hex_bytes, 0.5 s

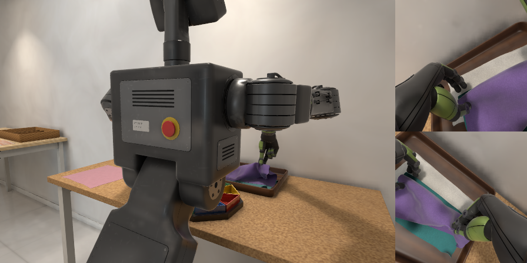R 287 287 1016, -27 91 -32, 47 41 78, 0, tips 14 42 125, 23 47 125, 7 51 128, -10 43 56, -22 42 51. L 168 338 1129, 20 98 -1, -53 10 -84, 28, tips 15 -26 124, 23 -68 126, 6 -68 125, -10 -40 66, -21 -39 60. Base. Camera 386, 0 14 99, 100 -1 0

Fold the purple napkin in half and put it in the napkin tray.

800800800800800800FFF8008008008008008008008008008008008008008008007E68068A2800800800B4B800800800800800800800800800800800800800800800800800800
